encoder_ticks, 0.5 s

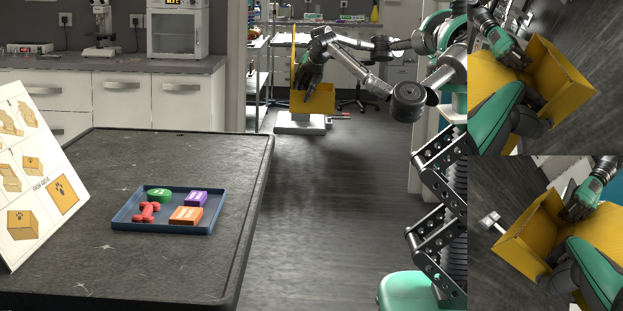R joints 74 49 -62 100 93 -66 -50, 527 -110 112, 29 0 -96, 1 100 1, 5, tips 15 32 125, 22 51 126, 4 52 124, -13 52 122, -27 51 109. L joints 54 36 -34 102 76 -83 -53, 526 102 117, 32 1 -95, 2 100 1, 5, tips 15 -35 124, 21 -54 126, 3 -55 125, -13 -54 121, -28 -53 109. Torso joints 260. Base. Camera 521 2348 484, 10 -96 -25, -99 -11 2
2886,2606,1345,3190,3106,1302,1477,5,15,32,125,22,51,126,4,52,124,-13,52,122,-27,51,109,2667,2456,1657,3204,2913,1104,1442,5,15,-35,124,21,-54,126,3,-55,125,-13,-54,121,-28,-53,109,260,0,0,2048

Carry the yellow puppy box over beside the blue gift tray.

2886,2605,1344,3191,3104,1302,1479,0,17,52,118,21,42,123,4,49,124,-12,51,121,-26,51,109,2664,2459,1659,3204,2914,1106,1443,0,17,-52,118,20,-46,122,4,-51,123,-12,-51,119,-27,-50,108,260,2,59,2047
